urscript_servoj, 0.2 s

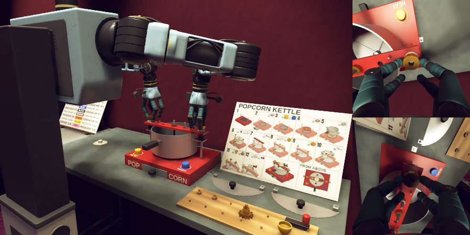R joints 74 50 -85 104 81 -82 -143, 459 -181 1019, -2 8 -100, -96 -29 0, 27, tips 18 -21 132, 19 22 132, -19 20 131, -19 -22 131. L joints 78 28 -90 95 -105 82 144, 483 67 1019, 8 -2 -100, 24 97 0, 29, tips 19 23 132, 19 -23 131, -19 -20 131, -19 20 131. Torso joints 838. Base. Camera -400 -687 1301, 79 56 -25, 57 -82 -1
servoj([1.2864, 0.8677, -1.4908, 1.8134, 1.4194, -1.4322, -2.4922]) # right
rq_move(193) # right
set_thumb([0.018, -0.021, 0.132]) # right
set_index([0.019, 0.022, 0.132]) # right
set_middle([-0.019, 0.020, 0.131]) # right
set_ring([-0.019, -0.022, 0.131]) # right
servoj([1.3545, 0.4864, -1.5715, 1.6498, -1.8376, 1.4367, 2.5094]) # left
rq_move(189) # left
set_thumb([0.019, 0.023, 0.132]) # left
set_index([0.019, -0.023, 0.131]) # left
set_middle([-0.019, -0.020, 0.131]) # left
set_ring([-0.019, 0.020, 0.131]) # left
set_torso([0.838])
set_base([0.000, 0.000, 0.0000])

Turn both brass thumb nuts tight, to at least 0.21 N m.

servoj([1.2836, 0.8660, -1.4857, 1.8107, 1.4150, -1.4305, -2.4064]) # right
rq_move(226) # right
set_thumb([0.018, -0.018, 0.131]) # right
set_index([0.019, 0.018, 0.131]) # right
set_middle([-0.019, 0.019, 0.131]) # right
set_ring([-0.019, -0.020, 0.131]) # right
servoj([1.3581, 0.4848, -1.5741, 1.6480, -1.8293, 1.4306, 2.4218]) # left
rq_move(225) # left
set_thumb([0.019, 0.015, 0.129]) # left
set_index([0.019, -0.011, 0.127]) # left
set_middle([-0.019, -0.010, 0.127]) # left
set_ring([-0.019, 0.010, 0.127]) # left
set_base([0.000, 0.000, -0.0001])
